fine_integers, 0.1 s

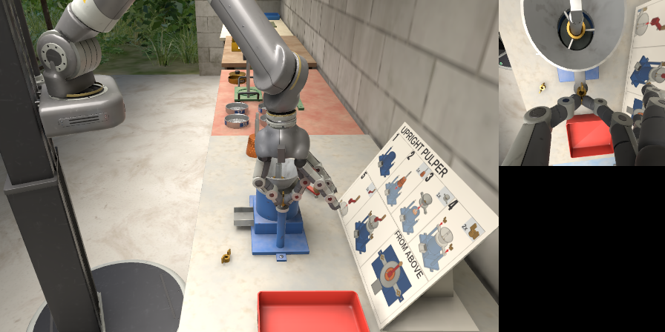R 431 -485 167, 6 -3 -100, 86 -50 7, 0, tips 0 -12 175, 30 109 169, 0 9 177, -30 109 169. Camera 78 -1076 623, 36 80 -48, 91 -41 0
43140,-48456,16677,26698,15431,537,0,0,-1234,17496,3034,10939,16885,0,921,17697,-3034,10942,16883

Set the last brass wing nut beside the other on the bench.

43148,-48464,17061,26294,16130,560,0,0,-40,16964,3034,10139,17385,0,-976,16761,-3034,10142,17383
